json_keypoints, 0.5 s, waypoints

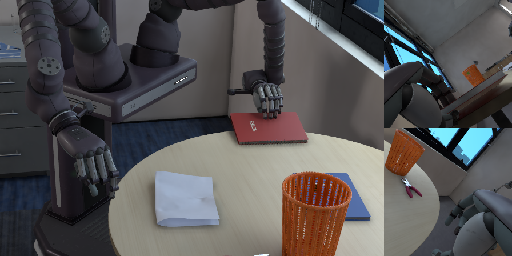R 489 -659 870, 33 -7 -94, 92 -20 34, 29, tips 15 10 140, 15 73 140, 6 35 80, -9 32 70, -22 32 63. L 512 90 769, 55 -66 -52, -33 40 -86, 10, tips 15 -30 139, 20 -54 140, 4 -56 140, -12 -53 136, -27 -54 121. Camera 1252 -1554 1589, -47 77 -43, 84 54 4
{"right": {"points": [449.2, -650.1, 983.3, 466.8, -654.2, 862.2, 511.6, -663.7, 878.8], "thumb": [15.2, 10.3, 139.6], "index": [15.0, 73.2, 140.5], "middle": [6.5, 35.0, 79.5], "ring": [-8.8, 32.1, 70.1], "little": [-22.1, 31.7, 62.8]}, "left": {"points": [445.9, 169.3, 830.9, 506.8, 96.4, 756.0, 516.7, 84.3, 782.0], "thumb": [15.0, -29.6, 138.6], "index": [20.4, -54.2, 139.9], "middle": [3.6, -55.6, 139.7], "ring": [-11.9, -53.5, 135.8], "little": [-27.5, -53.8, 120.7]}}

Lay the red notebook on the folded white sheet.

{"right": {"points": [448.3, -650.7, 983.7, 465.9, -654.8, 862.7, 510.6, -664.3, 879.2], "thumb": [15.5, 10.4, 139.6], "index": [15.0, 73.0, 140.5], "middle": [6.5, 35.0, 79.6], "ring": [-8.8, 32.1, 70.2], "little": [-22.2, 31.7, 62.9]}, "left": {"points": [482.6, 120.5, 934.9, 538.5, 53.6, 851.8, 546.6, 44.0, 867.4], "thumb": [17.1, -53.4, 130.0], "index": [19.3, -42.0, 134.9], "middle": [4.6, -49.2, 137.5], "ring": [-11.7, -50.3, 134.4], "little": [-27.5, -55.1, 120.8]}}
